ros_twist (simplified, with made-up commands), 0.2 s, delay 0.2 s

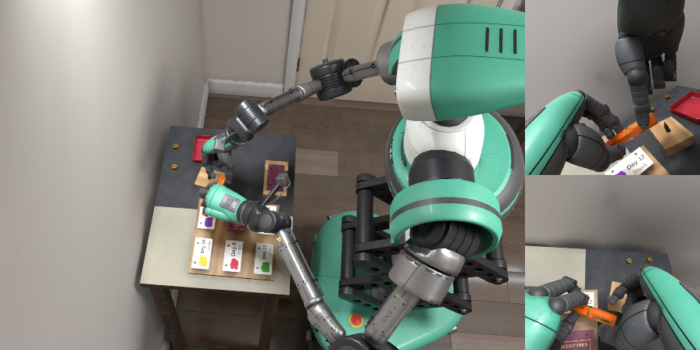R 523 -5 816, -14 36 -92, 87 -39 -29, 18, tips 15 24 125, 15 70 125, 6 44 74, -10 40 66, -21 39 60. L 533 45 796, 37 -37 -85, -87 19 -45, 11, tips 15 -31 125, 24 -57 126, 7 -57 126, -10 -40 60, -20 -39 54. Base. Camera 381 687 1988, 3 -52 -85, -99 -11 4

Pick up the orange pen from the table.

right_twist: {linear: {x: -0.010, y: 0.013, z: -0.020}, angular: {x: 0.12, y: -0.04, z: 0.04}}
right_gripper: {position: 0.018}
right_thumb: {thumb_x: 0.000, thumb_y: 0.000, thumb_z: 0.000}
right_index: {index_x: 0.000, index_y: 0.000, index_z: 0.000}
right_middle: {middle_x: 0.000, middle_y: 0.000, middle_z: 0.000}
right_ring: {ring_x: 0.000, ring_y: 0.000, ring_z: 0.000}
right_little: {little_x: 0.000, little_y: 0.000, little_z: 0.000}
left_twist: {linear: {x: 0.000, y: 0.000, z: 0.000}, angular: {x: 0.00, y: 0.00, z: 0.00}}
left_gripper: {position: 0.000}
left_thumb: {thumb_x: 0.000, thumb_y: 0.000, thumb_z: 0.000}
left_index: {index_x: 0.000, index_y: 0.000, index_z: 0.000}
left_middle: {middle_x: 0.000, middle_y: 0.000, middle_z: 0.000}
left_ring: {ring_x: 0.000, ring_y: 0.000, ring_z: 0.000}
left_little: {little_x: 0.000, little_y: 0.000, little_z: 0.000}
cmd_vel: {linear: {x: 0.000, y: 0.000}, angular: {z: 0.00}}
